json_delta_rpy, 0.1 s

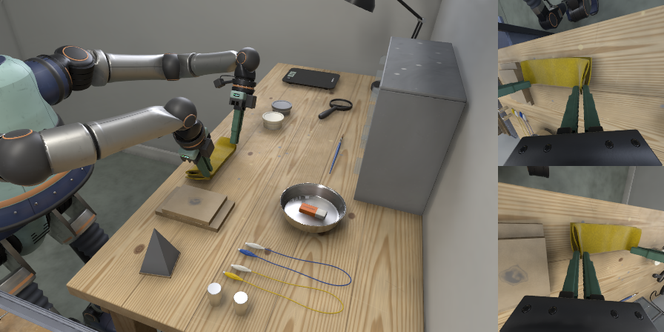R 467 179 918, 0 43 -90, 3 90 43, 6. L 472 349 918, -1 -42 -91, 2 91 -42, 7. Camera 831 -493 1461, -28 77 -57, 93 36 2

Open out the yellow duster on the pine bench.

{"right": {"position": {"x": 0.0, "y": -0.2, "z": 1.4}, "grip": 0.02}, "left": {"position": {"x": 0.3, "y": -0.1, "z": 1.9}, "grip": 0.03}}
